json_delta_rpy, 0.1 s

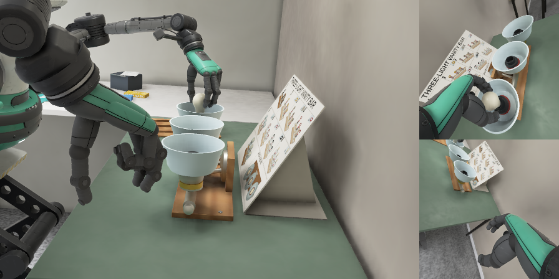R 424 -441 233, 1 -1 -100, 74 67 0, 62, tips 14 8 124, 23 85 125, 6 85 126, -10 40 66, -22 39 60. L 502 280 181, -2 1 -100, -70 72 2, 47, tips 15 -16 125, 24 -78 126, 6 -78 126, -10 -40 66, -21 -40 59. Base. Camera 534 -945 457, 0 95 -30, 100 2 6

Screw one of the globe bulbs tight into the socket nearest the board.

{"left": {"position": {"x": 0.4, "y": 0.0, "z": 0.0}, "rotation": {"roll": 0.1, "pitch": -0.1, "yaw": 10.7}}}
